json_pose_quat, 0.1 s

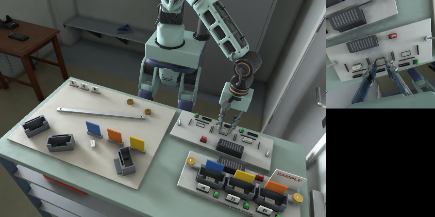R 409 350 941, 1 0 -100, -9 -100 0, 29. Base. Camera 1070 284 1616, -69 -20 -70, -32 95 5
{"arm": {"position": [0.409, 0.350, 0.941], "rotation": [0.000, -0.999, 0.047, -0.003], "gripper": 0.029}, "base": [0.000, 0.000, 0.000]}

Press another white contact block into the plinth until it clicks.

{"arm": {"position": [0.410, 0.349, 0.938], "rotation": [0.002, -0.999, 0.047, 0.001], "gripper": 0.000}}
